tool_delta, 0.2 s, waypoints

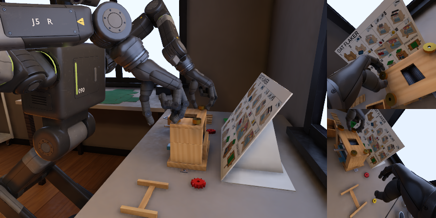R -6 156 473, 0 100 0, 96 0 29, 40, tips 15 19 124, 24 74 125, 6 74 125, -10 40 66, -21 39 59. L 136 212 775, 0 100 0, -97 0 24, 29, tips 15 -25 124, 24 -69 125, 6 -69 125, -10 -40 66, -21 -39 59. Base. Camera 377, -1 28 96, 100 2 0

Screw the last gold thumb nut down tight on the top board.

R500500500500500500501t500500500i500500500m500500500r500500500l499500500 L500500500500500503493t500495500i500504500m500505500r500500500l500500499 B500500500
